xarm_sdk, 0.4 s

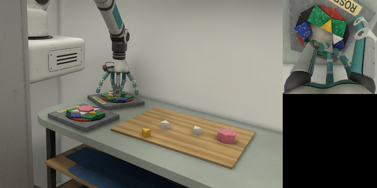R 750 98 49, 0 0 -100, 89 45 0, 15, tips 0 -16 146, 89 -29 145, 9 12 147, -9 12 146, -89 -29 145. Base. Camera -445 -509 416, 89 36 -27, 39 -92 7
arm.set_servo_cartesian([749.7, 97.8, 49.3, -179.9, 0.2, 116.6])
arm.set_gripper_position(81)
arm.move_thumb(0.0, -15.9, 145.8)
arm.move_index(89.0, -29.3, 144.7)
arm.move_middle(9.2, 12.2, 146.6)
arm.move_ring(-9.2, 12.4, 146.5)
arm.move_little(-88.9, -28.6, 144.8)
base.move(0.0, 0.0, 0.0)

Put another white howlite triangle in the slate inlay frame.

arm.set_servo_cartesian([754.9, 100.5, 46.8, -179.8, 0.2, 116.1])
arm.set_gripper_position(73)
arm.move_thumb(0.0, -16.1, 144.9)
arm.move_index(89.9, -29.5, 144.9)
arm.move_middle(9.2, 13.0, 146.6)
arm.move_ring(-9.1, 13.2, 146.5)
arm.move_little(-89.5, -28.9, 144.7)
base.move(-0.3, -0.2, 0.0)
